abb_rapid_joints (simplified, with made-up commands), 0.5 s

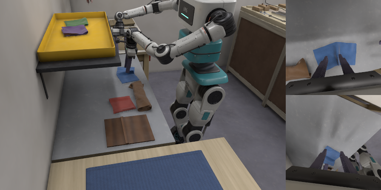R joints 44 67 -52 81 -74 77 -99, 452 -360 89, 2 51 -86, -98 -18 -13, 57. L joints 58 -10 -73 69 47 -86 71, 452 -153 61, 14 -16 -98, -2 -99 15, 47. Torso joints 403. Base. Camera 657 1172 756, -19 -80 -56, -97 22 1
T_ROB_R: MoveAbsJ [43.6,67.4,-51.9,81.4,-74.2,76.9,-98.9], v10, fine, tool0;
T_ROB_R: g_MoveTo 56.7;
T_ROB_L: MoveAbsJ [57.6,-10.4,-73.4,68.5,47.1,-85.7,71.1], v10, fine, tool0;
T_ROB_L: g_MoveTo 46.5;
Set_torso [402.7];
Set_base [0.0,0.0,0.0];

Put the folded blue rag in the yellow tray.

T_ROB_R: MoveAbsJ [42.5,67.6,-51.4,79.6,-71.7,75.7,-96.3], v20, fine, tool0;
T_ROB_L: MoveAbsJ [63.2,-13.0,-81.5,62.6,55.1,-79.2,73.4], v80, fine, tool0;
